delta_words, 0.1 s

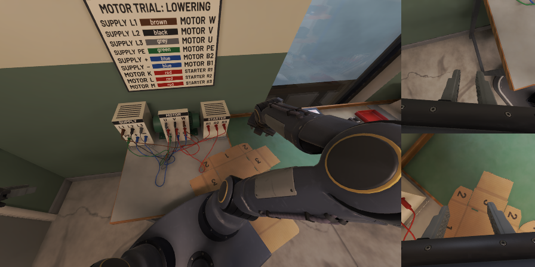R 279 484 403, 28 88 38, 80 0 -60, 60. L -616 495 141, 10 88 46, 98 0 -21, 24. Base. Head -31 52. Camera 749, 0 78 62, 100 0 0

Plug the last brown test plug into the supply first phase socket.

done
